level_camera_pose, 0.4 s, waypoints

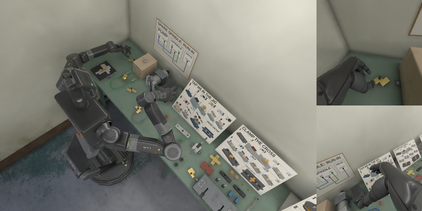R 144 979 661, 9 64 76, 100 -4 -9, 96, tips 15 -12 123, 21 106 124, 4 106 125, -13 107 122, -28 104 102. L -121 1349 1235, 50 86 -12, -23 0 -97, 11, tips 15 -29 124, 15 -65 126, 6 -43 74, -10 -40 66, -22 -39 59. Base. Camera 2282, 9 87 48, 99 -10 0
R536745415509564576600496491096t500500500i500500500m500500500r500500500l500500500 L470837559550586488477500403011t500500500i500500500m500500500r500500500l500500500 B500500500

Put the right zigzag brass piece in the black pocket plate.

R536745415509564577600496491096 L479850558550586488477500403011t500501500l500500501
